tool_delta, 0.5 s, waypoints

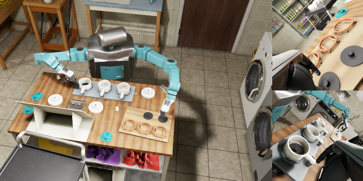R -451 1297 1343, 1 100 1, 99 -1 -17, 34, tips 15 13 124, 15 80 125, 7 44 74. L 216 1364 1094, -1 100 0, 40 0 92, 21, tips 15 -21 125, 15 -71 126, 6 -44 75. Base. Camera 1418, 2 72 70, 100 -2 0

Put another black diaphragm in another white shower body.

R437430488501500544499t500500500i500500500m500500500 L500500501500499500489t501497499i500501499m500500500 B500500500
